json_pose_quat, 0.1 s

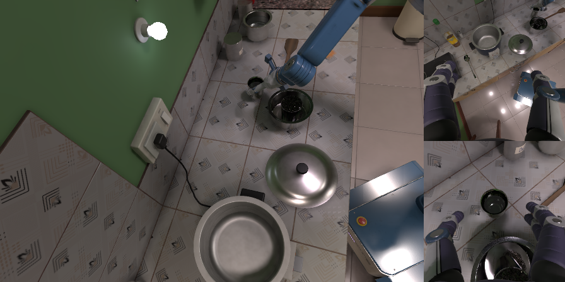R 492 -625 121, 16 -65 -75, -97 -24 0, 110, tips 0 -64 146, 12 63 147, -12 63 147. L 566 193 519, 32 -60 -73, -93 -35 -11, 126, tips 0 75 145, 12 -74 147, -12 -74 147. Camera 788 -39 871, -3 -51 -86, -91 37 -18
{"right": {"position": [0.492, -0.625, 0.121], "rotation": [0.221, 0.736, -0.575, 0.280], "gripper": 0.110, "thumb": [0.000, -0.064, 0.146], "index": [0.012, 0.063, 0.147], "middle": [-0.012, 0.063, 0.147]}, "left": {"position": [0.566, 0.193, 0.519], "rotation": [0.163, 0.754, -0.546, 0.327], "gripper": 0.126, "thumb": [0.000, 0.075, 0.145], "index": [0.012, -0.074, 0.147], "middle": [-0.012, -0.074, 0.147]}}

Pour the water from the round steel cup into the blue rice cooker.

{"right": {"position": [0.494, -0.632, 0.104], "rotation": [0.220, 0.737, -0.574, 0.280], "gripper": 0.094, "thumb": [0.000, -0.057, 0.146], "index": [0.012, 0.052, 0.147], "middle": [-0.012, 0.052, 0.147]}, "left": {"rotation": [0.163, 0.754, -0.546, 0.328]}}
